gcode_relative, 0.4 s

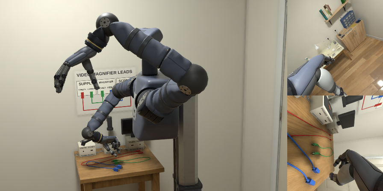R 201 -463 96, -56 28 -78, -57 -81 12, 11, tips 15 28 124, 15 65 125, 6 44 74, -10 40 66, -22 39 60. L 337 402 669, 0 0 -100, -100 0 0, 96, tips 15 12 123, 21 -106 124, 4 -106 125, -13 -107 122, -28 -104 102. Base. Camera 254 1545 880, -11 -97 -21, -99 12 -3

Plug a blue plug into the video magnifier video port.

T1 G91 G1 X0.2 Y0.5 Z-27.6 A4.9 B6.9 C0.2 S11.2
